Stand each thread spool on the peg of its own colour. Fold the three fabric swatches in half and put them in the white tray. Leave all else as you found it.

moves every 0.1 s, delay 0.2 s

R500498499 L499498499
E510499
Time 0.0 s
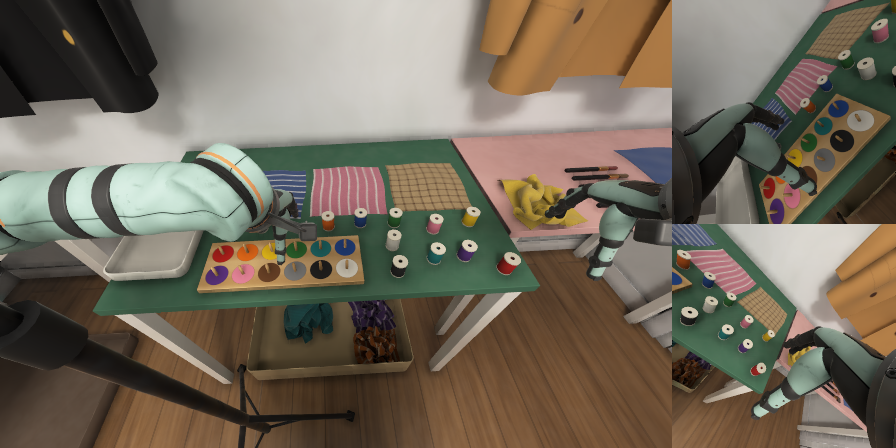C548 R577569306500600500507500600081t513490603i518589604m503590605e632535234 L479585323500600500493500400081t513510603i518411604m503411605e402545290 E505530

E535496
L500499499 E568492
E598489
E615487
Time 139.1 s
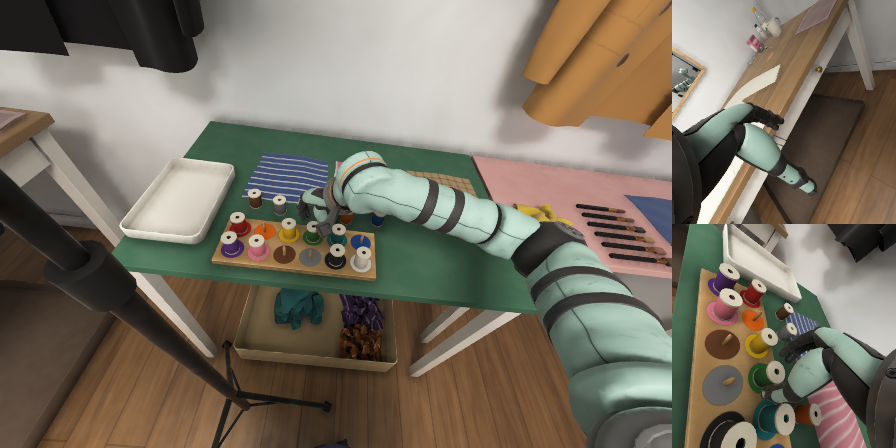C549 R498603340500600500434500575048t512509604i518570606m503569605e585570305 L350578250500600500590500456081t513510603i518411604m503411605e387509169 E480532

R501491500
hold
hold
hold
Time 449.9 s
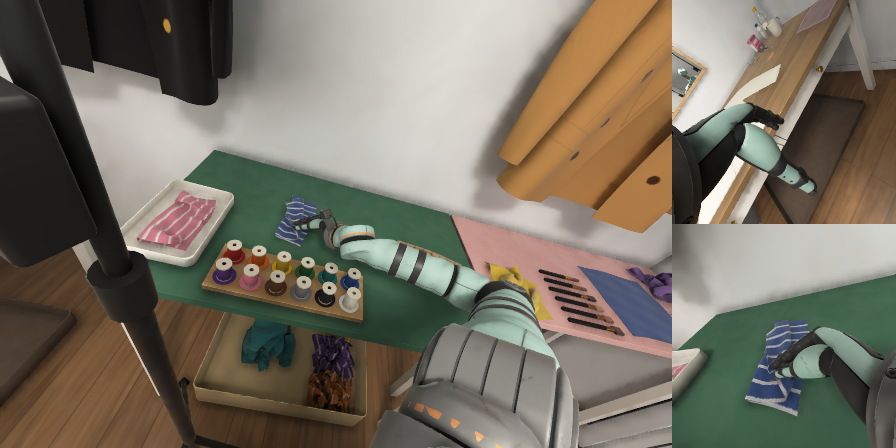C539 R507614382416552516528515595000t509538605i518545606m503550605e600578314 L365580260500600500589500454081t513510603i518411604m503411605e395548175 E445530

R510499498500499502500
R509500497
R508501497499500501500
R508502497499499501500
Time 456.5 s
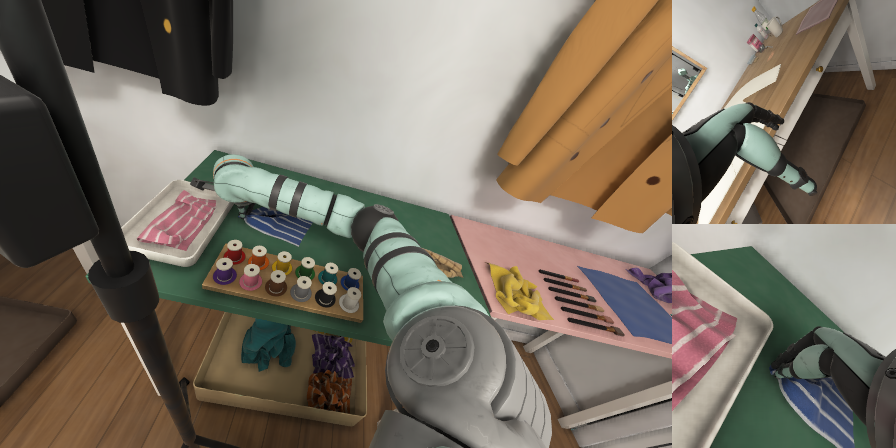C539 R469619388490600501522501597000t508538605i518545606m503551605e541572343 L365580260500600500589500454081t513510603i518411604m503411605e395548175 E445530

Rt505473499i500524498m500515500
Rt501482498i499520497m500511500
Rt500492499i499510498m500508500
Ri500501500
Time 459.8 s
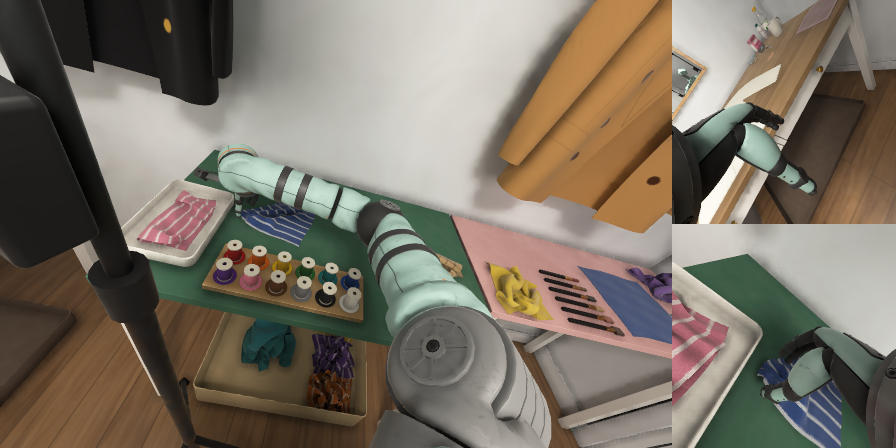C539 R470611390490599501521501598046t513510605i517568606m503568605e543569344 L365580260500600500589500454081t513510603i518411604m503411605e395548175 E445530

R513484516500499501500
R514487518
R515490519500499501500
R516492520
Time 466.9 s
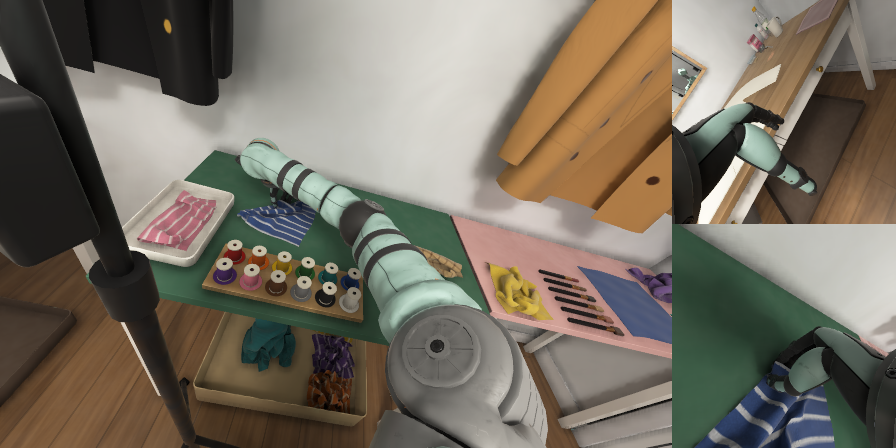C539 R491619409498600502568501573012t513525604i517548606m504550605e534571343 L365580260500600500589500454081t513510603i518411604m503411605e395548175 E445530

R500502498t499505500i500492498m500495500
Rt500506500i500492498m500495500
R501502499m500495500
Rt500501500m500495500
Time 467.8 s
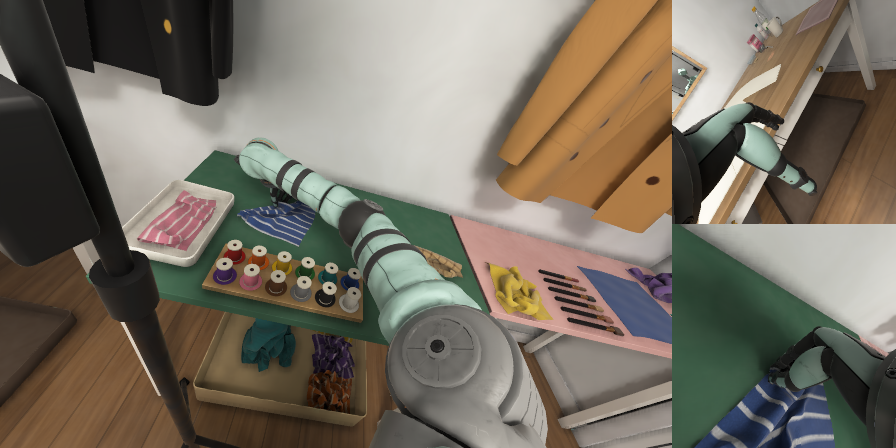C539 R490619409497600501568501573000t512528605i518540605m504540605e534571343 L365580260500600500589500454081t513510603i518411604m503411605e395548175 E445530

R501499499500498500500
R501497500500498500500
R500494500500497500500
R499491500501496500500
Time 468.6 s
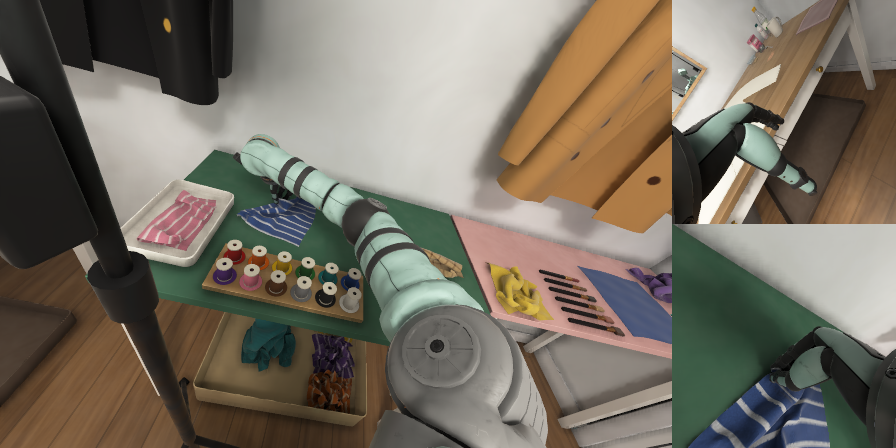C539 R489616409498600502562500578000t511530605i518540605m502539604e536570343 L365580260500600500589500454081t513510603i518411604m503411605e395547175 E445530

R493488504500493501500
R491490505500493500500
R490493506500493500500
R489495507501492501500m502495498
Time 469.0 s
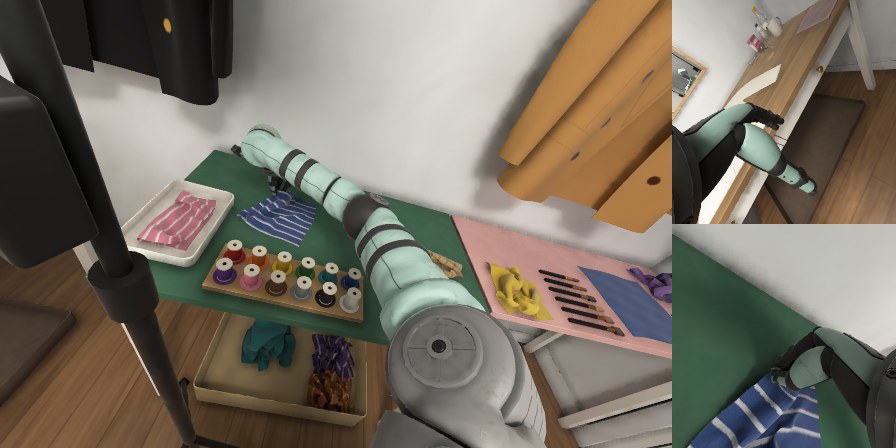C539 R487611411497600501555501584000t512530605i518540605m502539604e535568343 L365580260500600500589500454081t513510603i518411604m503411605e395548175 E445530

R489497507501492501500
R489499507500493500500
R489502506500493500500t503522491m500494497
R489503506501493501500
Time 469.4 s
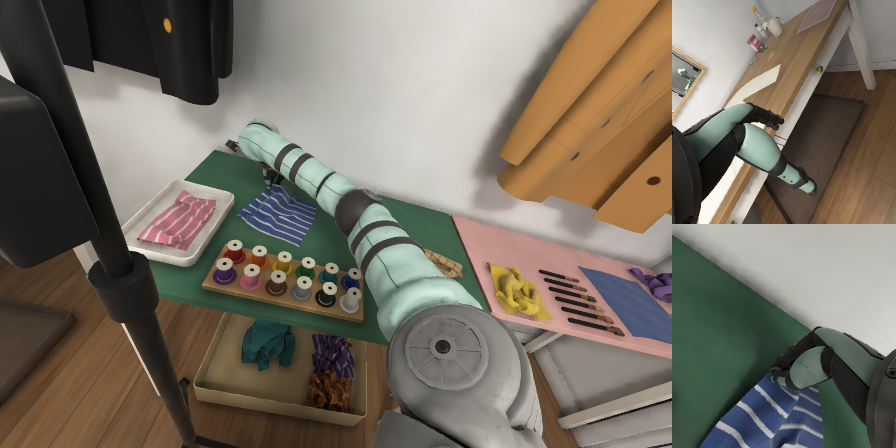C539 R482610415496600501545501590000t512530605i518540605m504539605e530566343 L365580260500600500589500454081t513510603i518411604m503411605e395548175 E445530

R490504505501493501500
R491505504501493500500
R491505503501494500500
R493505503500495500500
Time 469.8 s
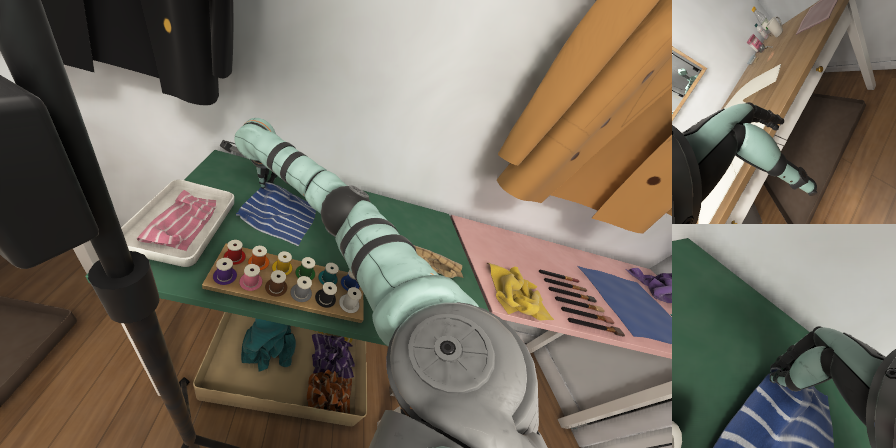C539 R476612419496600500533501594000t511530605i518540605m502539605e522565342 L365580260500600500589500454081t513510603i518411604m503411605e395548175 E445530

R495504502500495501500
R497503501501496501500
R497502499501497500500
R498501499500497500500
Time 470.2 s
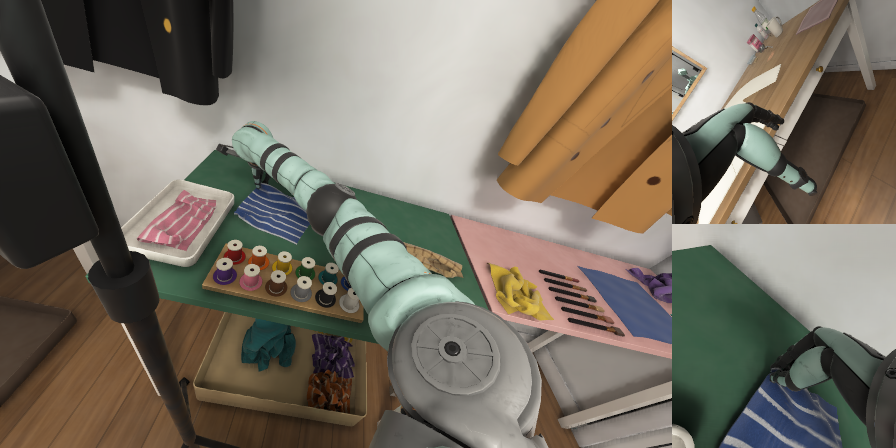C539 R473615421496600500526501597000t511530605i518540605m502539605e518565340 L365580260500600500589500454081t513510603i518411604m503411605e395548175 E445530

R499500499
R500500498
hold
hold
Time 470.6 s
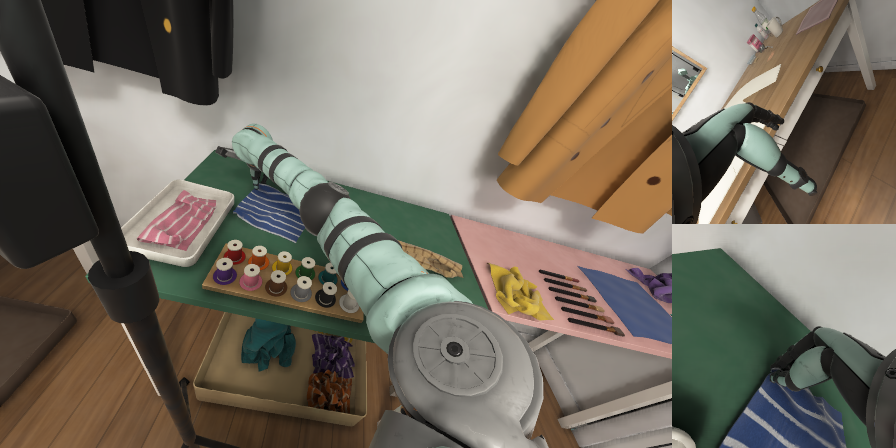C539 R471617422496600500522501597000t511530605i518540605m502539605e515564339 L365580260500600500589500454081t513510603i518411604m503411605e395548175 E445530

hold
hold
R502497496500500501500
R503496496
R503494497501500503500
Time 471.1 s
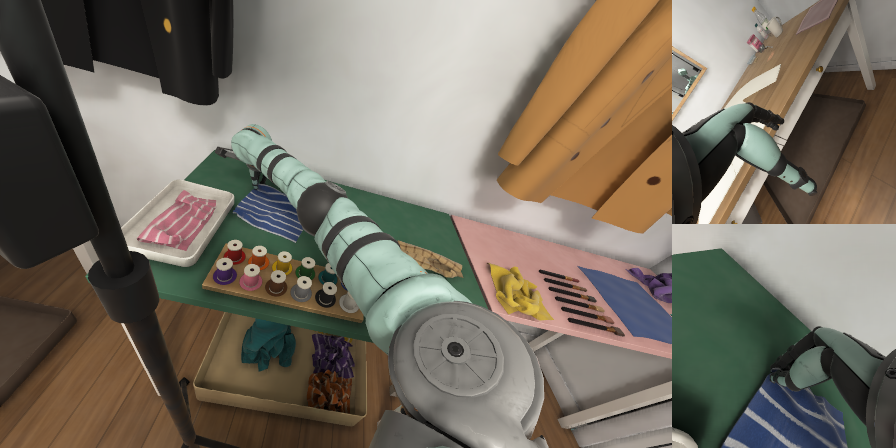C539 R471617422495600500523501597000t511530605i518540605m502539605e514564339 L365580260500600500589500454081t513510603i518411604m503411605e395548175 E445530

R503493497501499504500
R505492497500500505500
R505491497500500506500
R506490497501500507500
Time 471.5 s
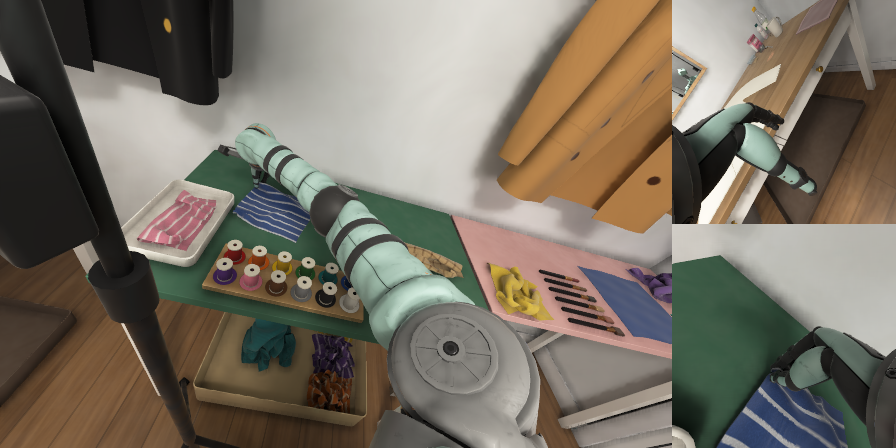C539 R472615421490599501522501597000t511530605i518540605m502539605e522566341 L365580260500600500589500454081t513510603i518411604m503411605e395548175 E445530

R507488497501500508500
R508487497501500509500
R509487498501500510500
R510488498501500510500
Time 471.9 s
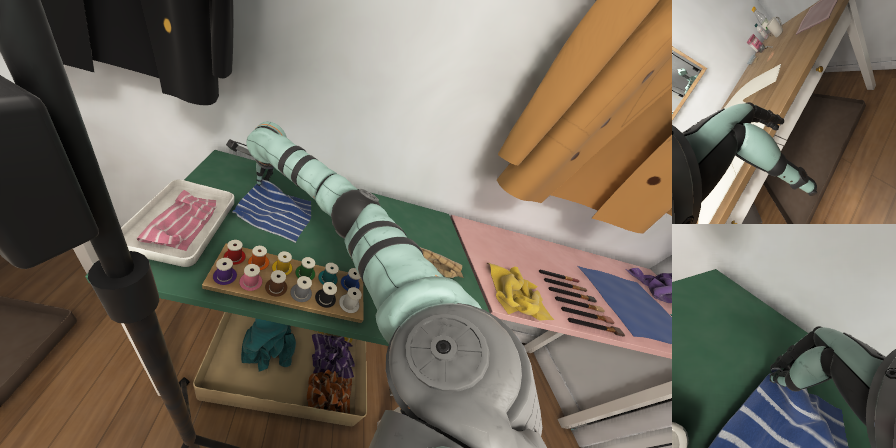C539 R474611421480598502522502598000t511530605i518540605m502539605e530567343 L365580260500600500589500454081t513510603i518411604m503411605e395548175 E445530

R510488497501499510500
R511490497501500510500
R512491497500500510500e522496500
R513492497500500510500
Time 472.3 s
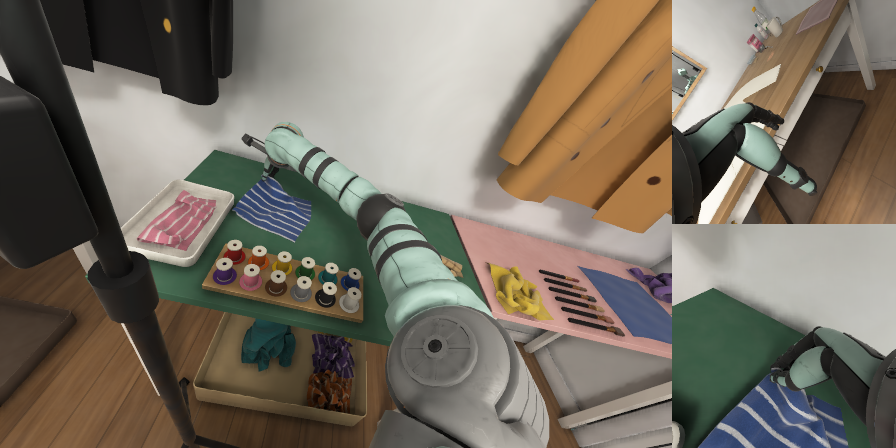C539 R478606421464593504521504598000t511530605i518540605m502539605e544566344 L365580260500600500589500454081t513510603i518411604m503411605e395548175 E445530

R514493497501500510500
R514494498501500510500
R514495498501500509500
R514496497501500509500
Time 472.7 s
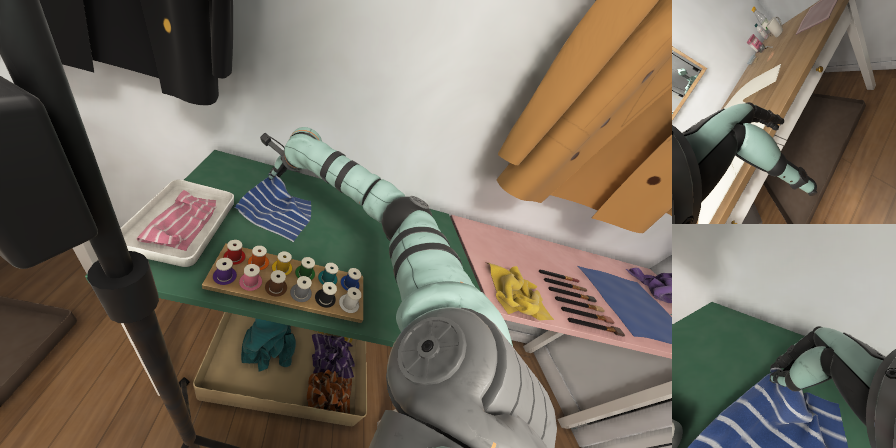C539 R483604420450586505521506598000t511530605i518540605m502539605e556564343 L365580260500600500589500454081t513510603i518411604m503411605e395548175 E445530

R513496497501499509500
R511497497501499508500
R509497498501500506500
R508498498500500505500
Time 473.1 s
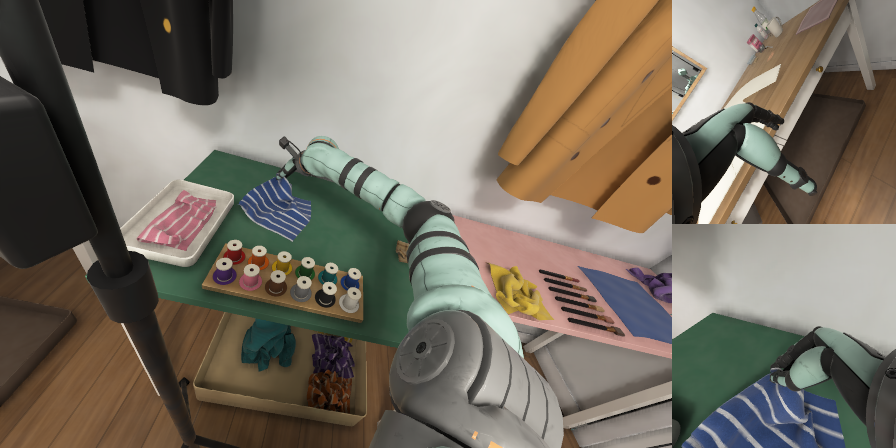C539 R488603419440580506519507598000t511530605i518540605m502539605e563563342 L365580260500600500589500454081t513510603i518411604m503411605e395548175 E445530

R506498498500500504500
R504498498500500503500
R503498498
hold
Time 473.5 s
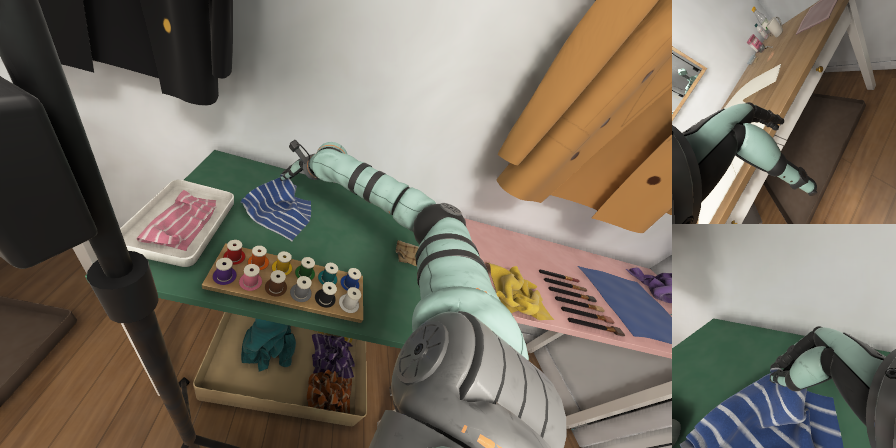C539 R490603419434575506519508598000t511530605i518540605m502539605e568563340 L365580260500600500589500454081t513510603i518411604m503411605e395548175 E445530

hold
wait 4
R499498498501500499500
R497498498500500498500
R495498499500500497500
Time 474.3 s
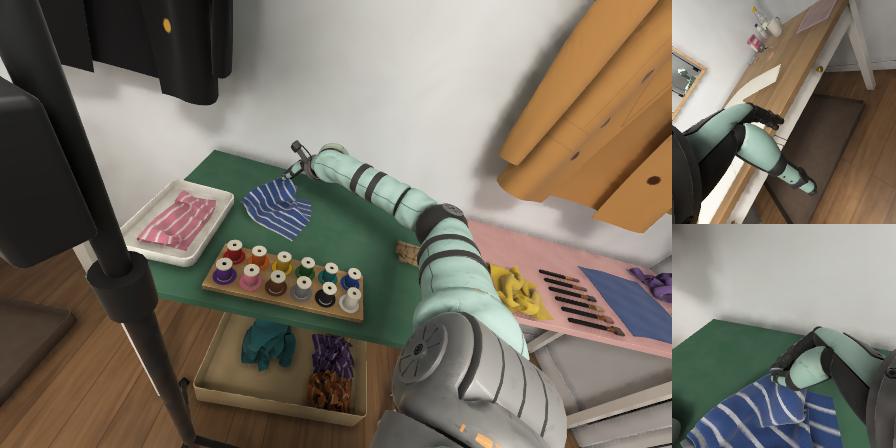C539 R491603419434575506519508598000t511530605i518540605m502539605e568563340 L365580260500600500589500454081t513510603i518411604m503411605e395548175 E445530

R494499499500500496500
R493499498499500494500
R491499498499501493500
R489499498500501492500
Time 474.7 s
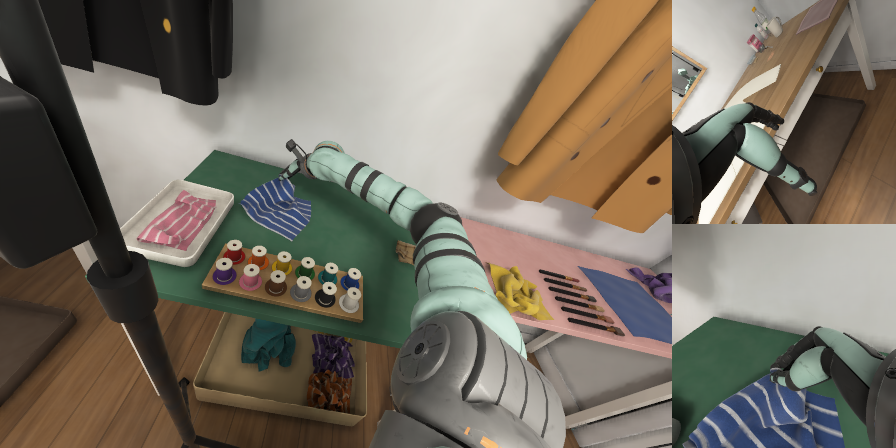C539 R488603419438579506519507598000t511530605i518540605m502539605e564563341 L365580260500600500589500454081t513510603i518411604m503411605e395548175 E445530

R488500498500500491500
R487501499499500490500
R486502499499500490500
R486503498499500490500
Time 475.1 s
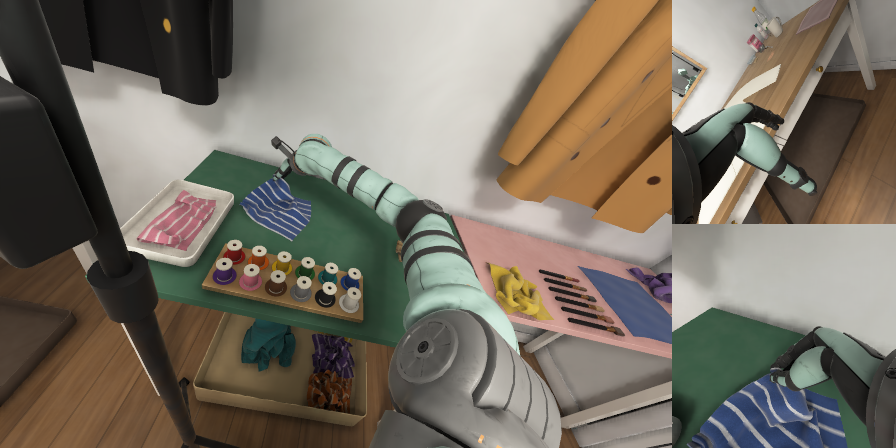C539 R484604419449586505520506598000t511530605i518540605m502539605e556565343 L365580260500600500589500454081t513510603i518411604m503411605e395548175 E445530

R486504498499500489500
R486505499499500489500
R488506499500500489500
R489507499500500489500
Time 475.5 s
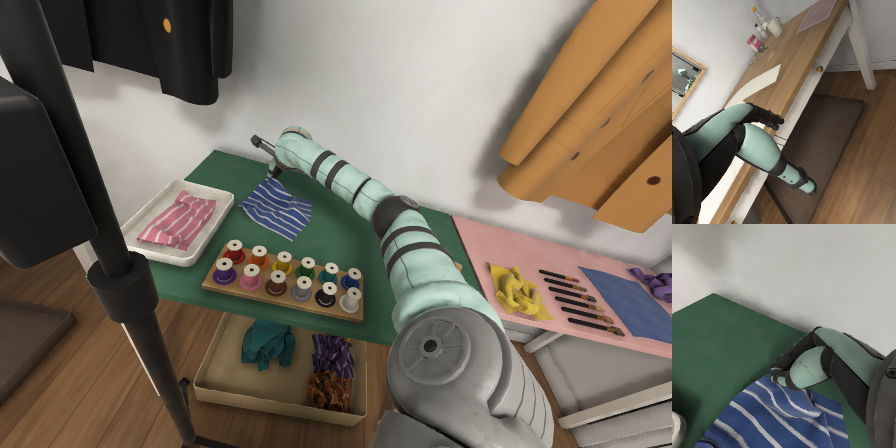C539 R478607419462592503521505598000t511530604i518540605m502539605e547566344 L365580260500600500589500454081t513510603i518411604m503411605e395548175 E445530

R490508499499500489500
R491508499499501490500
R493508500500501491500
R495508499500500492500
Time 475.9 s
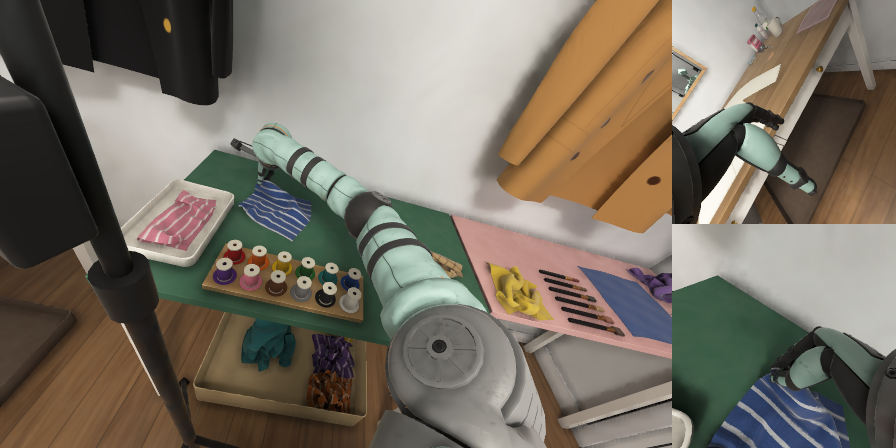C539 R473612419480598502522503598000t511530604i518540605m502539605e531567343 L365580260500600500589500454081t513510603i518411604m503411605e395548175 E445530

R497506499500500493500
R498505499500500494500
R499504498
R500503497500500499500
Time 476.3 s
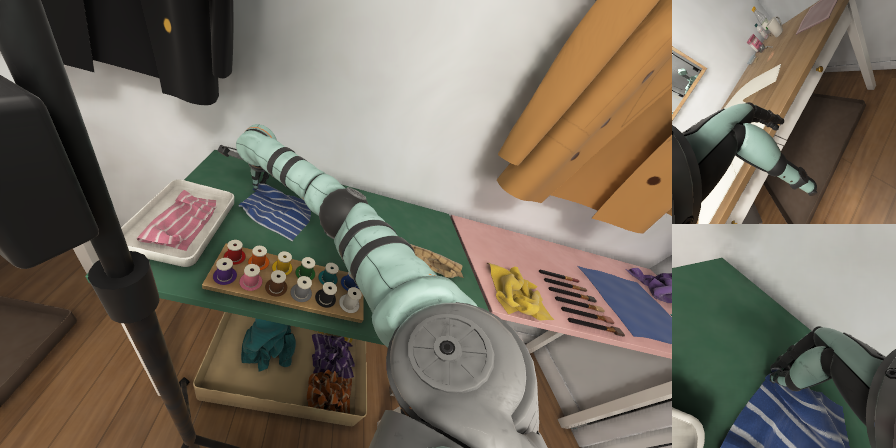C539 R471616420490600501522501598000t511530604i518540605m502539605e523567342 L365580260500600500589500454081t513510603i518411604m503411605e395548175 E445530

R501501498
R500499498
hold
hold
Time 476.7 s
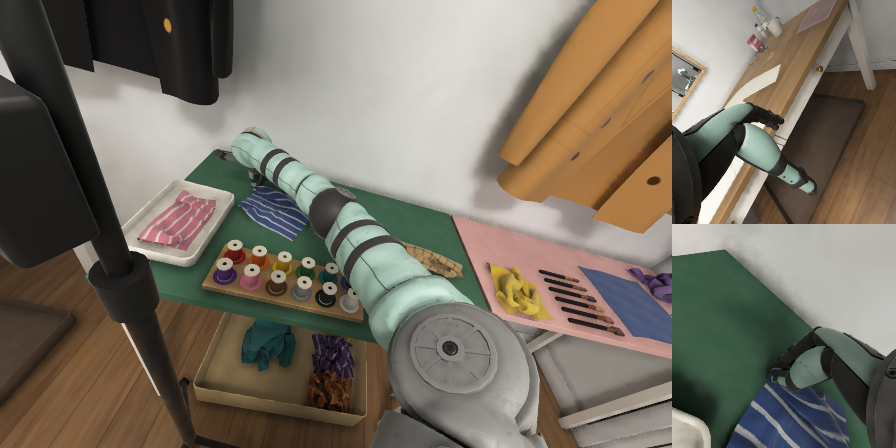C539 R471618420494600501522501598000t511530604i518540605m502539605e519567340 L365580260500600500589500454081t513510603i518411604m503411605e396548175 E445530

hold
R502498498
hold
hold
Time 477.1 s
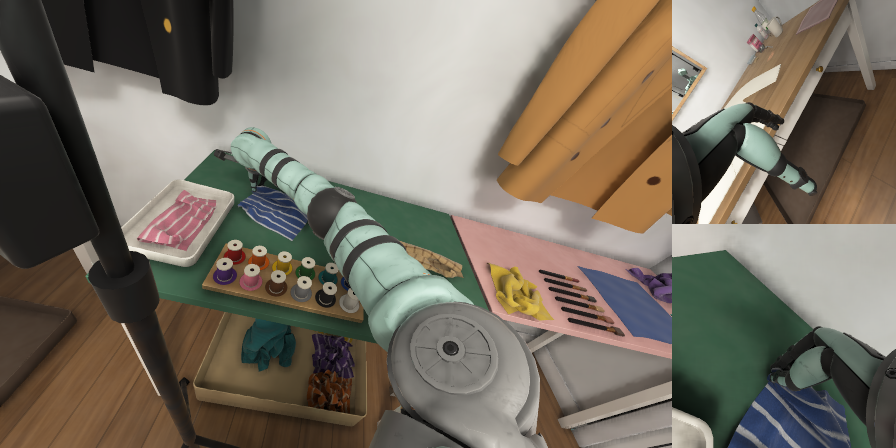C539 R471618420493600501522501598000t511530604i518540605m502539605e519567340 L365580260500600500589500454081t513510603i518411604m503411605e395548175 E445530

hold
R502497498501500501500
R503496500502500502500
R503496501503501503500
R505496502505501504500
R505496504506501504500
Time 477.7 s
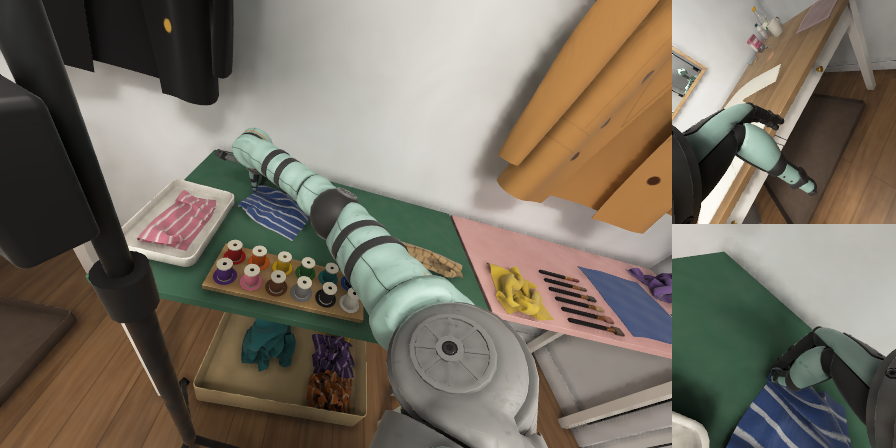C539 R471617421492600503522499597000t511530604i518540605m502539605e521567341 L365580260500600500589500454081t513510603i518411604m503411605e396548175 E445530

R505497505506501505500
R506498505506501506500
R506499505505500505500
R505499505504500504500
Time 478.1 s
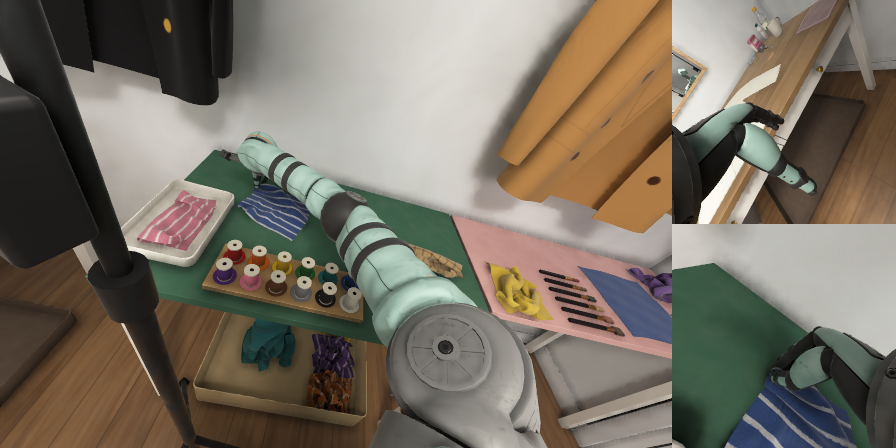C539 R472617424485598512524492597000t511530604i518540605m502539605e527569342 L365580260500600500589500454081t513510603i518411604m503411605e395548175 E445530

R504500503
R503500502501500501500
R502499501
R502498500
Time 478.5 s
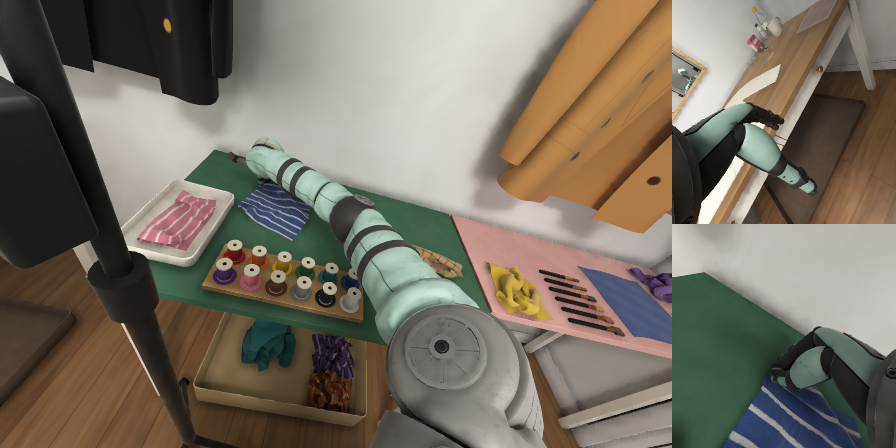C539 R474618426480597516525489596000t511530604i518540605m502539605e529569342 L365580260500600500589500454081t513510603i518411604m503411605e395548175 E445530

hold
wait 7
R501498498
R501499498
R500499498
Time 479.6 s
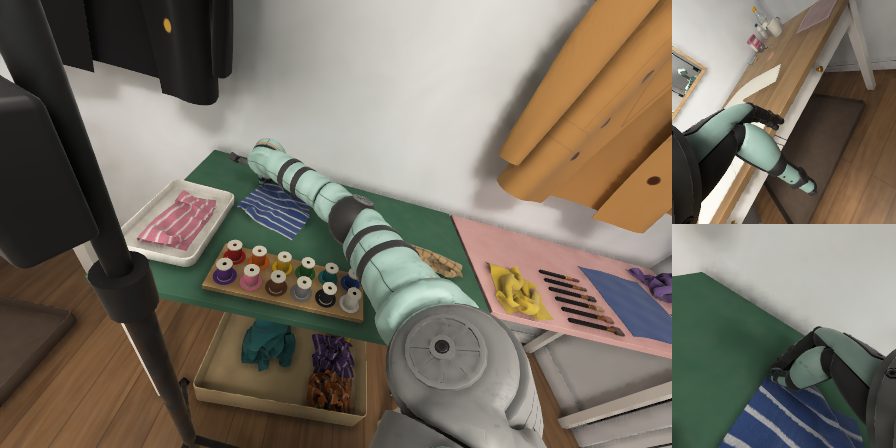C539 R474618427480597516525489596000t511530604i518540605m502539605e529569342 L365580260500600500589500454081t513510603i518411604m503411605e395548175 E445530

R500499498
R501499498
hold
hold
